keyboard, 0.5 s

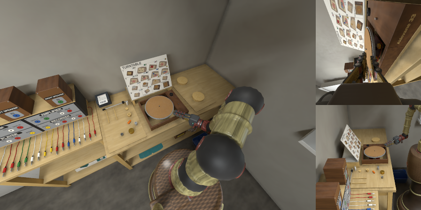R 147 778 489, -81 20 55, 16 98 -11, 12. Base. Camera 900, 0 80 60, 100 0 0

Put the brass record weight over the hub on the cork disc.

> d2 s1
